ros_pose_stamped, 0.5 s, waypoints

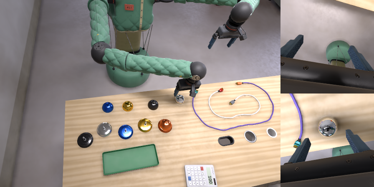R 863 170 74, 0 0 -100, 0 -100 0, 86. L 672 400 233, 0 0 -100, 0 -100 0, 110. Camera 1291 -228 901, -48 16 -86, 18 98 8
right_pose: {position: {x: 0.8635, y: 0.1697, z: 0.0736}, orientation: {x: -1.000, y: -0.001, z: 0.001, w: 0.000}}
right_gripper: {position: 0.0863}
left_pose: {position: {x: 0.6722, y: 0.3998, z: 0.2331}, orientation: {x: -1.000, y: 0.000, z: 0.001, w: 0.000}}
left_gripper: {position: 0.1100}

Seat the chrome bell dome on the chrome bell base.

right_pose: {position: {x: 0.8665, y: 0.1677, z: 0.0169}, orientation: {x: -1.000, y: -0.001, z: 0.000, w: 0.002}}
left_pose: {position: {x: 0.6721, y: 0.4000, z: 0.2331}, orientation: {x: -1.000, y: 0.000, z: 0.001, w: 0.000}}
